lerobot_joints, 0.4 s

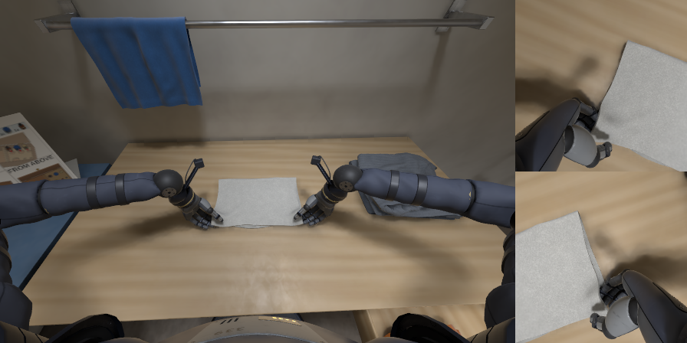R joints 74 57 -99 116 80 -61 116, 407 -145 836, -33 70 -63, 44 -48 -76, 20, tips 15 29 124, 21 65 125, 4 64 125, -12 65 122, -28 67 109. L joints 76 57 -102 120 77 -59 124, 397 137 835, -28 -72 -64, -41 -51 76, 20, tips 15 -29 124, 21 -64 125, 4 -64 125, -12 -65 122, -27 -67 109. Torso joints 681. Base. Head 0 49. Camera 128 0 1389, 66 0 -75, 0 -100 0
{"right_j1.pos": 74.3, "right_j2.pos": 57.4, "right_j3.pos": -98.7, "right_j4.pos": 116.4, "right_j5.pos": 80.4, "right_j6.pos": -60.9, "right_j7.pos": 115.8, "right_grip.pos": 21, "right_thumb_x.pos": 15.1, "right_thumb_y.pos": 29.2, "right_thumb_z.pos": 124.2, "right_index_x.pos": 20.9, "right_index_y.pos": 64.9, "right_index_z.pos": 124.8, "right_middle_x.pos": 4.3, "right_middle_y.pos": 64.3, "right_middle_z.pos": 124.8, "right_ring_x.pos": -12.5, "right_ring_y.pos": 64.5, "right_ring_z.pos": 121.6, "right_little_x.pos": -27.6, "right_little_y.pos": 66.8, "right_little_z.pos": 109.0, "left_j1.pos": 76.3, "left_j2.pos": 57.3, "left_j3.pos": -102.1, "left_j4.pos": 119.6, "left_j5.pos": 77.2, "left_j6.pos": -59.3, "left_j7.pos": 124.0, "left_grip.pos": 21, "left_thumb_x.pos": 14.7, "left_thumb_y.pos": -28.9, "left_thumb_z.pos": 124.2, "left_index_x.pos": 21.0, "left_index_y.pos": -64.3, "left_index_z.pos": 125.1, "left_middle_x.pos": 4.2, "left_middle_y.pos": -64.5, "left_middle_z.pos": 125.3, "left_ring_x.pos": -12.4, "left_ring_y.pos": -65.1, "left_ring_z.pos": 121.9, "left_little_x.pos": -27.3, "left_little_y.pos": -66.7, "left_little_z.pos": 109.1, "t1.pos": 680.5, "forward.pos": 0.0, "left.pos": 0.0, "turn_left.pos": 0.0, "pan.pos": -0.1, "tilt.pos": 48.8}

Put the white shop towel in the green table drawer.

{"right_j1.pos": 74.3, "right_j2.pos": 60.0, "right_j3.pos": -98.4, "right_j4.pos": 116.8, "right_j5.pos": 81.4, "right_j6.pos": -61.0, "right_j7.pos": 113.4, "right_grip.pos": 21, "right_thumb_x.pos": 15.0, "right_thumb_y.pos": 28.9, "right_thumb_z.pos": 124.3, "right_index_x.pos": 20.8, "right_index_y.pos": 64.8, "right_index_z.pos": 124.9, "right_middle_x.pos": 4.1, "right_middle_y.pos": 65.0, "right_middle_z.pos": 124.9, "right_ring_x.pos": -12.6, "right_ring_y.pos": 64.5, "right_ring_z.pos": 121.8, "right_little_x.pos": -27.6, "right_little_y.pos": 66.8, "right_little_z.pos": 109.0, "left_j1.pos": 76.2, "left_j2.pos": 59.9, "left_j3.pos": -102.0, "left_j4.pos": 120.0, "left_j5.pos": 78.0, "left_j6.pos": -59.1, "left_j7.pos": 121.4, "left_grip.pos": 21, "left_thumb_x.pos": 14.7, "left_thumb_y.pos": -29.0, "left_thumb_z.pos": 124.2, "left_index_x.pos": 21.0, "left_index_y.pos": -64.2, "left_index_z.pos": 125.1, "left_middle_x.pos": 4.3, "left_middle_y.pos": -64.7, "left_middle_z.pos": 125.5, "left_ring_x.pos": -12.7, "left_ring_y.pos": -64.9, "left_ring_z.pos": 121.8, "left_little_x.pos": -27.1, "left_little_y.pos": -66.9, "left_little_z.pos": 108.7, "t1.pos": 680.5, "forward.pos": 0.0, "left.pos": 0.0, "turn_left.pos": 0.0, "pan.pos": -0.1, "tilt.pos": 48.8}
